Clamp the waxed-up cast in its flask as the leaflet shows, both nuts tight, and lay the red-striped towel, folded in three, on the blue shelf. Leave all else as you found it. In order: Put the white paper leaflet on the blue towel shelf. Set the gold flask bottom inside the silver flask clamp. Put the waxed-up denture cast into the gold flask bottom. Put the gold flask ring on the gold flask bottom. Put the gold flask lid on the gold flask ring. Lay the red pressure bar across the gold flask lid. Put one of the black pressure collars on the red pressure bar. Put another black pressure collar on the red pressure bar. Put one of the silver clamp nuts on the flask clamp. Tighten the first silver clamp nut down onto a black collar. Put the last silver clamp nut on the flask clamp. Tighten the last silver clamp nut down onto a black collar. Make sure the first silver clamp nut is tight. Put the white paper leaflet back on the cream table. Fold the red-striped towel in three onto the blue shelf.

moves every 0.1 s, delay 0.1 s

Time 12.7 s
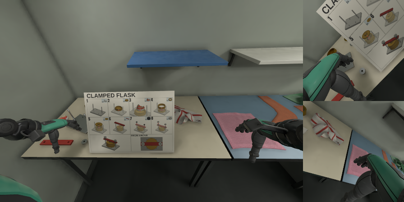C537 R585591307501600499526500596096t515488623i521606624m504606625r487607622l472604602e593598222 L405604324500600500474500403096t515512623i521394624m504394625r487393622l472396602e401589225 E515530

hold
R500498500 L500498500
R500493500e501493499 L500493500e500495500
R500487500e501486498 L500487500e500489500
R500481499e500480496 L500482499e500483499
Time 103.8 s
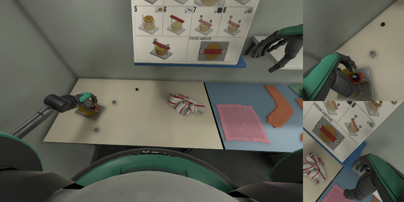C556 R601559333500600500486500599065t515507624i521586626m504586625r487587622l472589609e624561245 L416637334500600500497500400041t514481625i524426625m506425625r490459564l478460558e387571231 E502555

L500486500
L505477504500501500500
L514471511500502500500l500501501
L524473522500503500500
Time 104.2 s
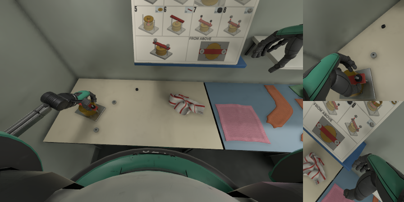C556 R601559333500600500486500599065t515507624i521586626m504586625r487587622l472589609e624561245 L416632335500600500496500400041t514481625i524426625m506425625r490459566l479460559e386569232 E502555

L535479531499504500500
L542490537500505500500
L544502539500505500500
L543516537500505499500
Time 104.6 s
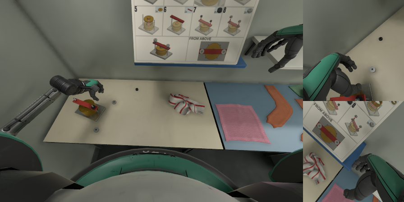C556 R601559333500600500486500599065t515507624i521586626m504586625r487587622l472589609e624561245 L430624347499600500491500400041t514481625i524426625m506425625r490459566l479461560e390575246 E502555

L539529534501506499500
L537537531501506500500
L536538531501505500500
L537536532501505500500
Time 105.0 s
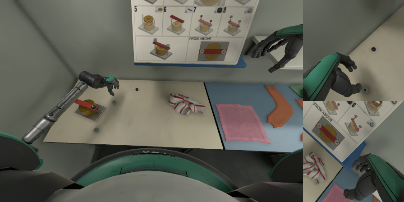C556 R601559333500600500486500599065t515507624i521586626m504586625r487587622l472589609e624561245 L447634361500600499482499402041t514481625i524426625m506425625r490459566l479461560e405585261 E502555

L539533534501505500500
L540528535501505500500
L540523534501504499500
L534517529501503499500
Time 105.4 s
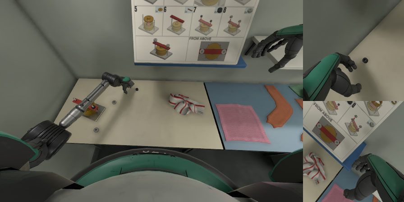C556 R601559333500600500486500599065t515507624i521586626m504586625r487587622l472589609e624561245 L463648376499600499475499403041t514481625i524426625m506425625r490459566l479461560e423587276 E502555

L525512521501503500500
L514508512
L505504504
hold
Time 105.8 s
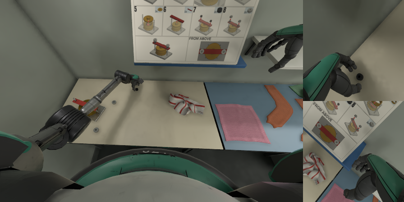C556 R601559333500600500486500599065t515507624i521586626m504586625r487587622l472589609e623561245 L474653385499600499470499404041t514481625i524426625m506425625r490459566l479461560e436584286 E502555

hold
hold
hold
L499501500
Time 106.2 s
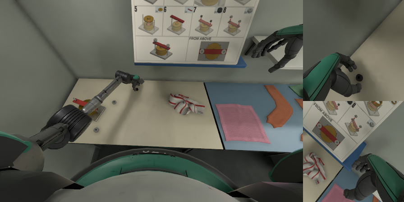C556 R601559333500600500486500599065t515507624i521586626m504586625r487587622l472589609e624561245 L475653385500600500471500404041t514481625i524426625m506425625r490459566l479461560e437584286 E502555

hold
hold
hold
L500505500
L500511500
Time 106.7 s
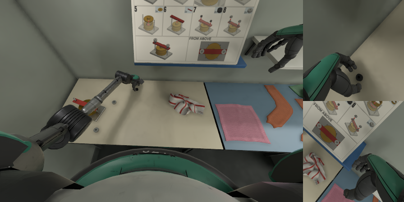C556 R601559333500600500486500599065t515507624i521586626m504586625r487587622l472589609e624561245 L474653385500600500471500404041t514481625i524426625m506425625r490459566l479461560e437584286 E502555

L500514500
L500513501
L500508500
hold
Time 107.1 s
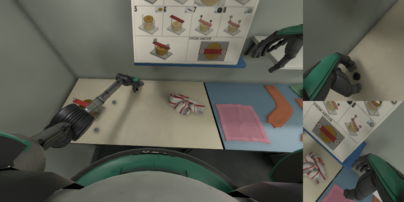C556 R601559333500600500486500599065t515507624i521586626m504586625r487587622l472589609e624561245 L474659386500600500471500404041t514481625i524426625m506425625r490459566l479461560e439583287 E502555

Lt501499500
Lt501499500
hold
L500503500
L500504500t502498500
hold
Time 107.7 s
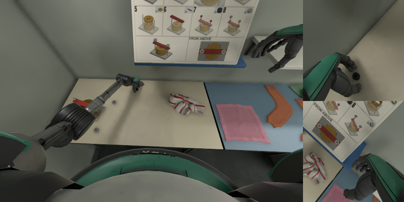C556 R601559333500600500486500599065t515507624i521586626m504586625r487587622l472589609e624561245 L474659386500600500471500404041t514482625i524426625m506426625r490459566l479461560e440583288 E502555

hold
hold
L500503499t501494500i500504500m500505500
L500502499
Li500504500m500505500
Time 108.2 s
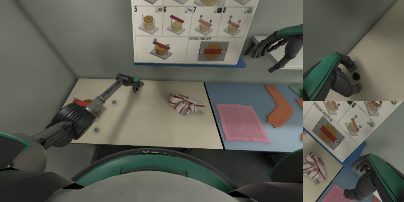C556 R601559333500600500486500599065t515507624i521586626m504586625r487587622l472589609e624561245 L474659386500600500471499404038t514481625i524428625m506428625r490459566l479461560e440583288 E502555

Lt501494500i500504500m500505500
L500502500t500494500i500504500m500505500
Lt500494500i500504500m500505500
Lt500493499i500504500m500505500
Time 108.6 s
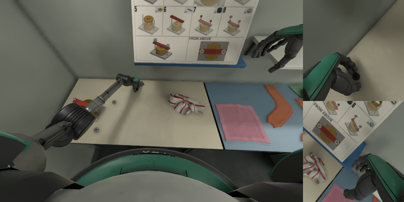C556 R601559333500600500486500599065t515507624i521586626m504586625r487587622l472589609e624561245 L474659386500600500471499404029t515477625i524433625m506434625r490459566l479461560e440583288 E502555

Lt500492499i500504500m500505500
Li500504500m500505500
Li500504500m500505500
Lt500495500i500504500m500505500
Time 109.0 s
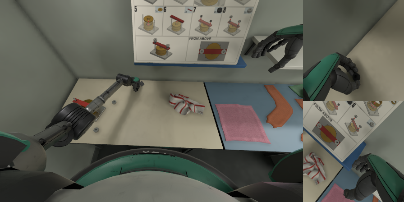C556 R601559333500600500486500599065t515507624i521586626m504586625r487587622l472589609e624561245 L474659386500600500471500404018t515472624i524437625m506440625r490459566l479461560e440583288 E502555

L499504500t501500500i500505500m500501500
Li500505500
Lt500497499i500501500m500502499
L500504499t500492498i499501499m500504498r500500499l500500499
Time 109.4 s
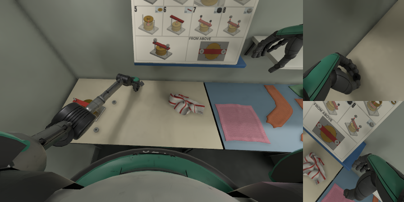C556 R601559333500600500486500599065t515507624i521586626m504586625r487587622l472589609e623561245 L474659386500600500471500404016t515473625i524441626m506442626r490459566l479461560e440583288 E502555

Lt501487497i499503498m500506498r500500497l501500497
Lt501485497i499504498
Lr500500497l501499497
L499502499i499505499m500506498r500500497l501500497
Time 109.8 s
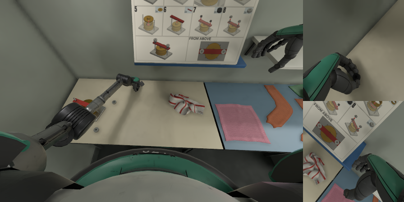C556 R601559333500600500486500599065t515507624i521586626m504586625r487587622l472589609e624561245 L474659386500600500471500404014t515471624i524441625m506443625r490459564l479461557e440583288 E502555

L499494499
L497484498t501488497i499506498m499506497r500500497l500500498
L485476494
L470476488t500492498i499505498m499505497r500500497l500500498
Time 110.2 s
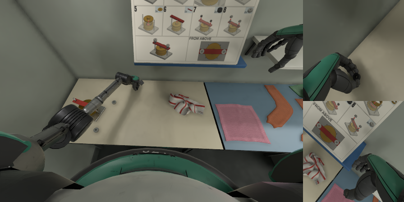C556 R601559333500600500486500599065t515507624i521586626m504586625r487587622l472589609e623561245 L473655385500600500471500404014t515470625i524440625m506442626r490460560l479461554e438584286 E502555

L459479483t500491498m500505498l500499498
L453483480t501489497m500506498r500499497
L451485480t501488496i499505498l500499499
L452484481m500506497l500499499
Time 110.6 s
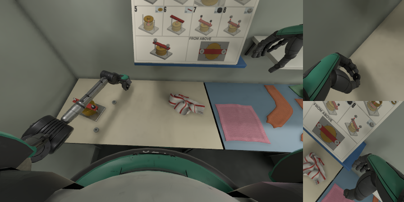C556 R601559333500600500486500599065t515507624i521586626m504586625r487587622l472589609e624561245 L456646378500600500471500404014t515470625i524441625m506443626r491459557l479460552e422586278 E502555

L453482481r499499499
L453480480i499506498l500499499
L453479481
L453478481
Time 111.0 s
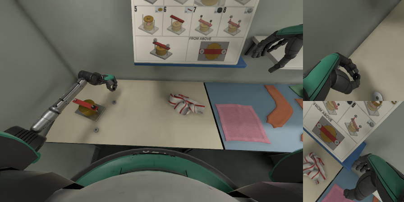C556 R601559333500600500486500599065t515507624i521586626m504586625r487587622l472589609e624561245 L436638370500600500471500404013t515470624i524441625m506443625r490458556l478459551e406583267 E502555

L454478481e467477479
L454480481
L452483481
L451487480
